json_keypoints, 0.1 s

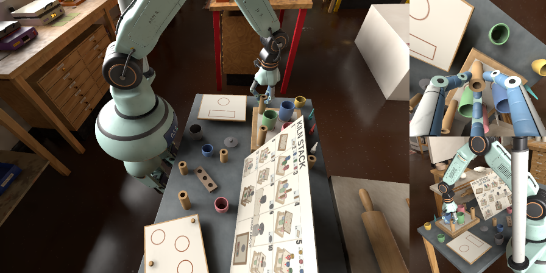R 460 171 113, -1 0 -100, 100 -1 -1, 24, tips 0 -20 146, 17 10 146, -17 10 146. Base. Camera 386 -554 705, -18 62 -76, 98 18 -9
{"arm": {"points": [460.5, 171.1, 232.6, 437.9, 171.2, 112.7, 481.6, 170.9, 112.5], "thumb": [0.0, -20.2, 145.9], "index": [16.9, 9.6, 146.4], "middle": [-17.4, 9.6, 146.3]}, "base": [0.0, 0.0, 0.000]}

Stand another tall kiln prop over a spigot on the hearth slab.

{"arm": {"points": [460.6, 171.2, 231.7, 445.6, 171.3, 111.8, 474.3, 171.1, 111.6], "thumb": [0.0, -12.8, 142.7], "index": [6.0, 4.3, 141.4], "middle": [-6.2, 3.4, 140.8]}, "base": [-0.2, 0.0, 0.000]}
